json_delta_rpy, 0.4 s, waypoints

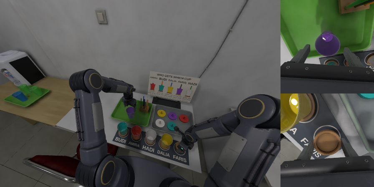R 339 -201 46, 0 0 -100, 86 -50 0, 71. L 503 242 133, 0 0 -100, -26 -97 0, 91. Base. Camera 52 22 789, 69 19 -70, 27 -96 0

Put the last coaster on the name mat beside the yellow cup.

{"right": {"position": {"x": -0.8, "y": -1.2, "z": -11.0}, "grip": 0.59}, "left": {"position": {"x": 0.0, "y": -1.5, "z": -11.1}}}
